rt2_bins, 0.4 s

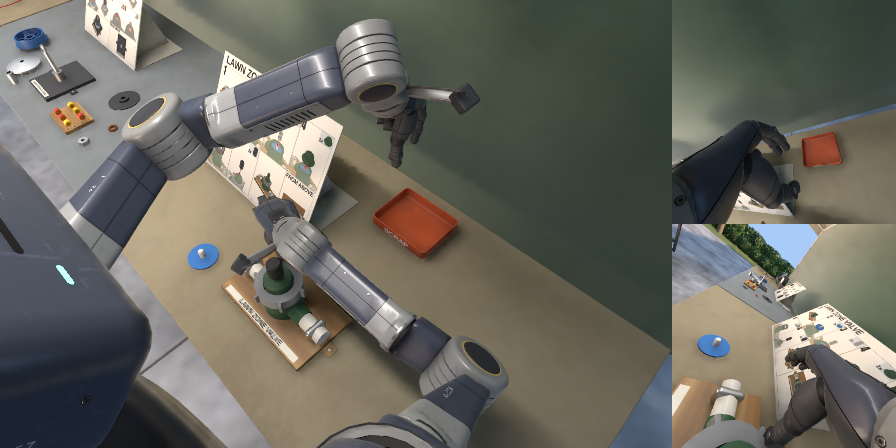R 494 169 106, 20 25 -95, 59 74 32, 96, tips 14 -12 122, 21 107 123, 4 108 124, -13 109 121, -28 104 102. L 570 -74 362, 0 0 -100, -100 0 0, 46, tips 15 -17 124, 24 -77 125, 7 -78 125, -10 -40 67, -21 -39 60. Base. Camera 57 -209 831, 56 28 -78, 41 -91 -4

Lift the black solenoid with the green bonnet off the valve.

0 90 146 129 128 129 114 0 128 129 128 128 128 128 128 128 128 128 128 128 128 128 128 128 129 128 128 128 128 132 128 128 128 128 128 128 128 128 128 128 128 128 128 128 128 128 128 128
